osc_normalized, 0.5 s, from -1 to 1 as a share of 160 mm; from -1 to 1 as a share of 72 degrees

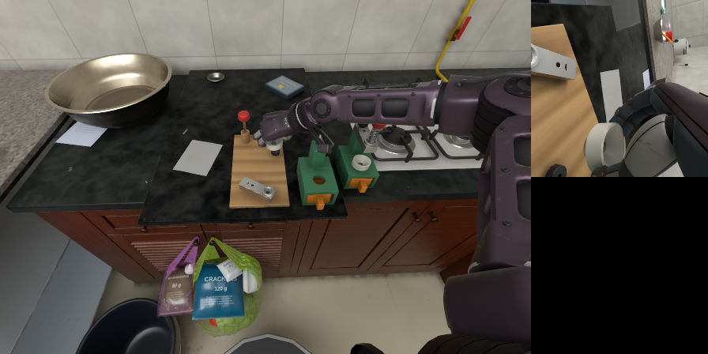R 589 -123 124, 55 -3 -83, 3 100 -1, 41, tips 12 6 104, 20 60 105, 5 60 105, -8 34 49, -18 33 45. Base. Head -11 50. Camera 127 -17 542, 63 -12 -77, -19 -98 0

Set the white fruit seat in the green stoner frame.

[-0.532, -0.420, -0.043, 0.005, -0.002, -0.111, 0.33, 0.000, 0.000, 0.000, 0.000, 0.000, 0.000, 0.000, 0.000, 0.000, 0.000, 0.005, -0.010, -0.002, 0.006, -0.010, 0.000, 0.000, 0.000, 0.000, 0.000]
